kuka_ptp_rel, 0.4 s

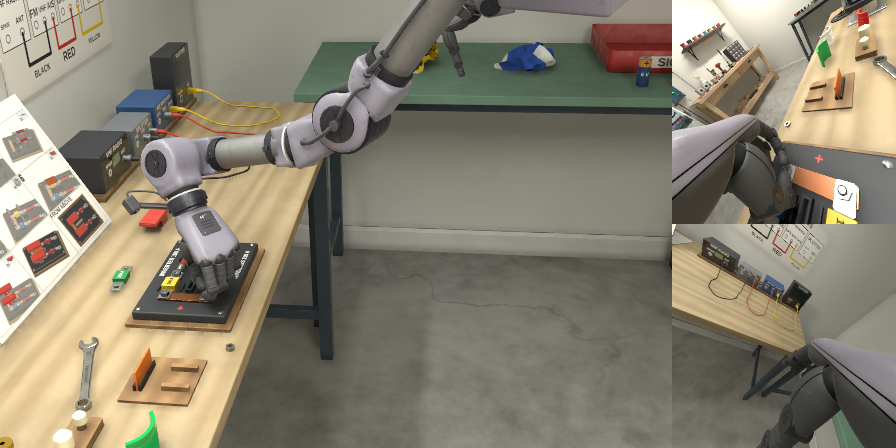R joints -26 60 114 34 -44 31, 408 -474 183, 0 0 -100, 100 0 0, 96, tips 15 -12 123, 26 105 124, 5 106 125, -16 106 122, -40 102 103. L joints 28 4 46 -11 -108 155, 429 379 33, 0 0 -100, 93 -36 0, 1, tips 15 -35 109, 22 -57 111, 5 -43 74, -11 -40 66, -27 -38 59. Torso joints 638. Base. Camera -304 1189 704, 46 -76 -46, -86 -50 -3

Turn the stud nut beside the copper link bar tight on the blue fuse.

R: PTP_REL {A1 0.12, A2 -0.13, A3 0.01, A4 0.01, A5 -0.12, A6 -0.12}
L: PTP_REL {A1 -13.83, A2 -3.34, A3 17.88, A4 -20.53, A5 13.69, A6 -38.00}
L: GRIP(0.0)
L: SET_thumb({thumb_x 0.9, thumb_y -4.8, thumb_z -2.3})
L: SET_index({index_x 0.2, index_y 1.5, index_z -2.4})
L: SET_middle({middle_x 0.0, middle_y 0.0, middle_z -2.1})
L: SET_ring({ring_x 0.0, ring_y 0.0, ring_z -3.1})
L: SET_little({little_x 0.0, little_y 0.0, little_z -1.1})
